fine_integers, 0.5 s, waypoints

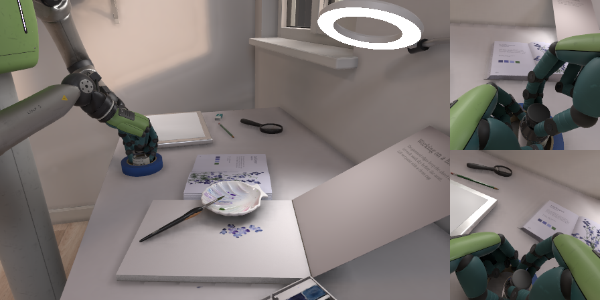R 355 107 68, -13 31 -94, 91 42 1, 20, tips 21 29 124, 22 65 125, 6 63 124, -10 43 56, -22 42 51. L 350 118 31, 25 -66 -71, -94 -35 -1, 21, tips 18 -21 124, 14 -70 125, 7 -45 63, -10 -43 56, -22 -42 51. Camera 788 -635 385, -24 90 -37, 97 24 -3
35469,10662,6813,-15345,-23950,-2757,1970,2129,2943,12432,2171,6502,12549,586,6324,12381,-1004,4312,5565,-2184,4163,5099,35043,11761,3074,21031,-14600,8769,2112,1850,-2139,12439,1439,-7023,12453,665,-4480,6251,-1042,-4268,5587,-2187,-4163,5087

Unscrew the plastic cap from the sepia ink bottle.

35314,10773,6828,-13516,-24873,-2366,477,1035,6741,10534,2010,4187,11657,584,4929,11881,-1017,4343,5547,-2144,4161,5097,35073,11611,2857,20950,-14670,8695,670,1552,-6143,10839,2117,-3345,10904,667,-4489,6253,-1017,-4230,5608,-2142,-4139,5116
